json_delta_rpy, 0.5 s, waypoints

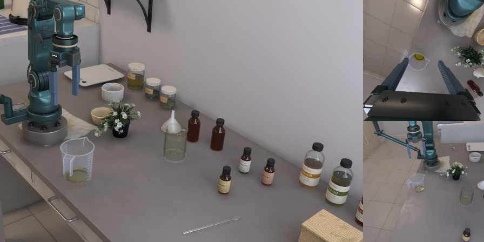R 213 -41 999, 2 -4 -100, -35 94 -4, 80. Camera 1260 -626 1562, -62 63 -46, 67 73 9

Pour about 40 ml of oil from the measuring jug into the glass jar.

{"arm": {"position": {"x": 43.5, "y": -20.2, "z": -24.9}, "rotation": {"roll": -5.1, "pitch": 1.9, "yaw": 39.5}}}
